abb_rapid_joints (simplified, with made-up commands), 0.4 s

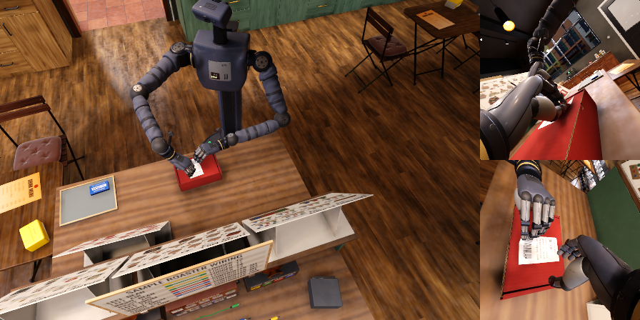R joints 85 28 -101 66 119 -58 -61, 613 -112 125, 2 -10 -99, 4 99 -10, 51, tips 16 14 125, 21 79 125, 4 81 126, -13 82 122, -27 84 109. L joints 34 29 -70 98 -58 -10 100, 515 -77 99, 47 -61 -64, -39 51 -77, 0, tips 15 -41 123, 21 -53 125, 4 -51 125, -12 -47 121, -27 -50 109. Torso joints 729. Base. Camera 1361 308 1382, -56 -9 -82, -15 99 -1
T_ROB_R: MoveAbsJ [85.2,28.4,-100.5,65.7,118.5,-57.7,-61.3], v10, fine, tool0;
T_ROB_R: g_MoveTo 50.7;
T_ROB_R: Set_thumb [15.5,14.2,124.6];
T_ROB_R: Set_index [21.0,79.4,125.3];
T_ROB_R: Set_middle [4.3,80.5,125.6];
T_ROB_R: Set_ring [-12.5,82.5,121.6];
T_ROB_R: Set_little [-27.0,84.3,109.2];
T_ROB_L: MoveAbsJ [33.8,29.2,-70.1,98.4,-58.3,-10.1,100.4], v10, fine, tool0;
T_ROB_L: g_MoveTo 0.0;
T_ROB_L: Set_thumb [15.2,-41.0,123.4];
T_ROB_L: Set_index [21.0,-52.6,124.6];
T_ROB_L: Set_middle [4.0,-50.9,125.0];
T_ROB_L: Set_ring [-12.3,-47.2,120.9];
T_ROB_L: Set_little [-27.3,-49.5,109.1];
Set_torso [729.0];
Set_base [0.0,0.0,0.0];

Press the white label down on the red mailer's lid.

T_ROB_R: MoveAbsJ [83.7,28.1,-100.9,67.3,117.1,-55.4,-60.0], v60, fine, tool0;
T_ROB_R: g_MoveTo 53.7;
T_ROB_R: Set_thumb [14.6,12.4,124.6];
T_ROB_R: Set_index [21.0,81.5,125.3];
T_ROB_R: Set_middle [4.3,81.0,125.6];
T_ROB_R: Set_ring [-12.5,82.2,121.6];
T_ROB_R: Set_little [-27.1,84.3,109.2];
T_ROB_L: MoveAbsJ [33.8,29.2,-70.0,98.3,-58.3,-10.0,100.4], v10, fine, tool0;
T_ROB_L: Set_thumb [14.8,-50.7,119.6];
T_ROB_L: Set_index [20.4,-45.6,121.7];
T_ROB_L: Set_middle [4.6,-46.6,123.0];
T_ROB_L: Set_little [-27.3,-50.1,109.1];
